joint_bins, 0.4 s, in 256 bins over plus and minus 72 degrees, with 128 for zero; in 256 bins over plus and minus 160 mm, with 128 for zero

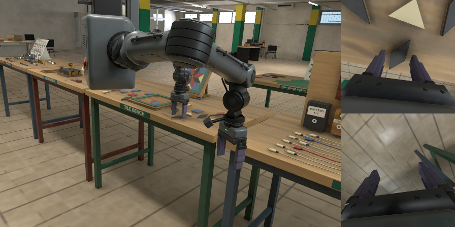R joints -24 100 8 122 -71 0 125, 332 -450 55, 0 0 -100, 0 100 0, 94. L joints 97 32 -114 116 -69 -3 22, 399 140 26, 0 0 -100, 48 -87 0, 59. Torso joints 405. Base. Camera -165 -1126 460, 36 88 -30, 93 -36 5

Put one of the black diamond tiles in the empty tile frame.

128 128 128 128 128 128 128 255 127 128 128 127 129 127 128 52 128 128 128 128
